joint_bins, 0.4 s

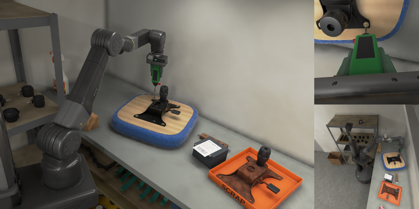R joints -37 51 36 1 83 -6, 662 371 1171, 13 11 -98, -67 74 0, 42. Torso joints 533. Base. Camera -21 -822 1711, 45 76 -47, 88 -46 9

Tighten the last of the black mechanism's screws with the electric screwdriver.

128 130 132 128 122 128 74 128 128 128 128
